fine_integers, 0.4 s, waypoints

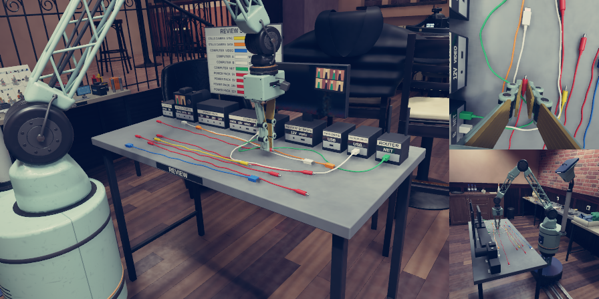R 664 -197 45, 1 0 -100, -100 1 -1, 10. Base. Camera -251 -874 466, 67 65 -36, 67 -74 -8
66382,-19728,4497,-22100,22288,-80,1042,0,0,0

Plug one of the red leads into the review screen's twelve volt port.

68088,-20089,7555,-26002,17616,13,0,-6,44,0
